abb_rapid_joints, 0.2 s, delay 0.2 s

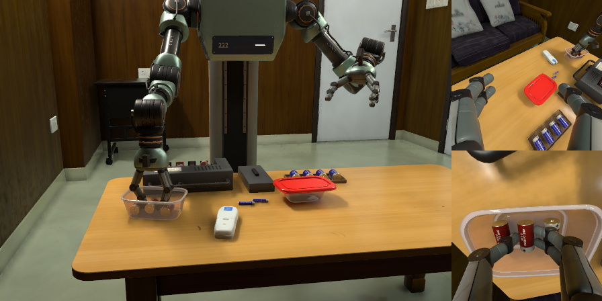R joints 39 9 46 7 -79 -80, 631 -328 30, 11 -1 -99, 28 96 2, 21, tips 0 -19 145, 12 18 147, -12 19 147. L joints 2 42 121 64 -60 71, 541 237 283, 63 -53 -56, -64 -77 0, 106, tips 0 62 145, 12 -61 147, -12 -61 147. Torso joints 442. Base. Camera 1639 -272 420, -96 13 -24, 14 99 0
T_ROB_R: MoveAbsJ [39.4,9.0,45.7,6.8,-79.2,-79.8], vmax, fine, tool0;
T_ROB_R: g_MoveTo 20.6;
T_ROB_R: Set_thumb [0.0,-19.4,145.2];
T_ROB_R: Set_index [11.5,18.2,146.8];
T_ROB_R: Set_middle [-11.5,18.5,146.6];
T_ROB_L: MoveAbsJ [1.7,41.9,120.6,64.1,-60.4,70.7], vmax, fine, tool0;
T_ROB_L: g_MoveTo 106.0;
T_ROB_L: Set_thumb [0.0,62.0,145.2];
T_ROB_L: Set_index [11.5,-61.5,146.8];
T_ROB_L: Set_middle [-11.5,-60.8,146.9];
Set_torso [442.5];
Set_base [0.0,0.0,0.0];

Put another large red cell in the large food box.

T_ROB_R: MoveAbsJ [39.4,8.9,45.3,6.8,-78.7,-79.8], vmax, fine, tool0;
T_ROB_R: g_MoveTo 5.7;
T_ROB_R: Set_thumb [0.0,-8.2,141.2];
T_ROB_R: Set_index [11.5,9.0,143.7];
T_ROB_R: Set_middle [-11.5,10.3,144.3];
T_ROB_L: g_MoveTo 106.3;
T_ROB_L: Set_thumb [0.0,61.9,145.3];
T_ROB_L: Set_index [11.5,-60.7,146.1];
T_ROB_L: Set_middle [-11.5,-60.8,147.0];
Set_base [0.0,0.1,0.0];
